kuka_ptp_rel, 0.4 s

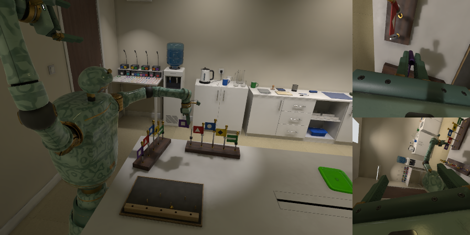R joints 153 42 -35 62 -94 126 -154, 207 -246 894, 25 95 -21, 46 -31 -84, 110. L joints 96 73 -83 89 118 -102 -132, 513 476 254, 18 0 -98, 0 -100 0, 13. Torso joints 310. Base. Camera 685 -914 901, -17 90 -40, 98 20 3

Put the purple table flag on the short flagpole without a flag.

L: PTP_REL {A1 -3.75, A2 0.80, A3 1.59, A4 -9.70, A5 -1.08, A6 3.71, A7 -12.24}
L: GRIP(0.0)
